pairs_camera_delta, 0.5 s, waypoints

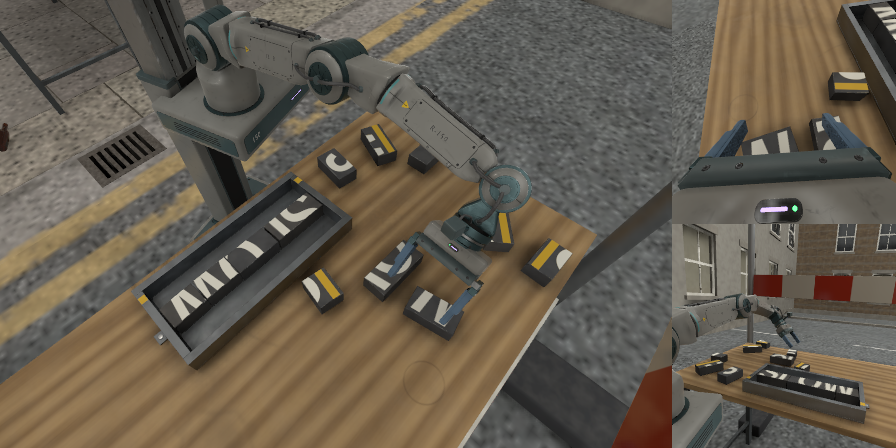R 147 121 633, -50 79 36, -67 -61 42, 108. Base. Camera 698, -2 -56 -83

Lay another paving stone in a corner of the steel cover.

position x=+39 y=+22 z=+22 rotation rx=-0.9 ry=-8.2 rz=-11.9 grip=-1 | base forward=+0 left=+0 turn_left=+0.0
